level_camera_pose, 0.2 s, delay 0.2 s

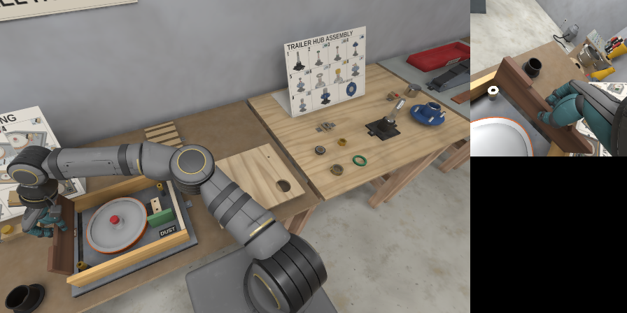R -447 570 221, 20 98 5, -87 20 -46, 7, tips 14 29 104, 17 49 105, 4 49 105. Base. Camera 1484, 0 78 63, 100 0 0
R388642305520598505413520454007t500500500i500500500m500500500 B500500500

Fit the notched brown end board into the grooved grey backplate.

R388651304523597509414524456000t502515495i499490497m500495498
